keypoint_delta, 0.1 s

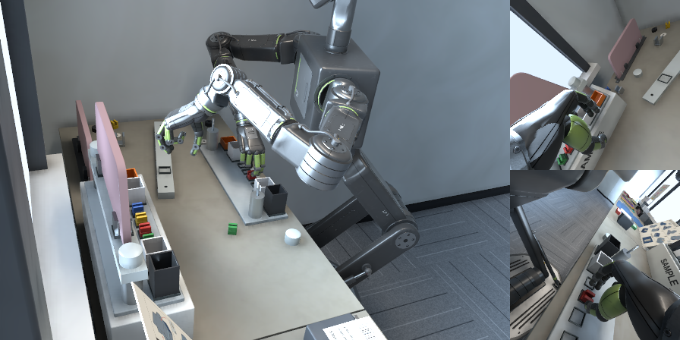R 78 826 1323, 1 100 -1, 38 -1 -93, 29, tips 15 25 124, 24 69 126, 6 69 125, -10 40 64, -21 40 58. L -117 620 1055, 0 100 -4, 99 0 -12, 43, tips 15 -18 124, 24 -75 125, 6 -76 125, -10 -40 66, -21 -39 59. Base. Camera 879, 5 53 85, 99 -10 0

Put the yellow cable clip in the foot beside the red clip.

R493454494501500506498500493t500497500i500503500m500503500r500500501l500500501 L456518531493498483506499476t500496500i500505500m500504500r500500500l500500500 B500500500
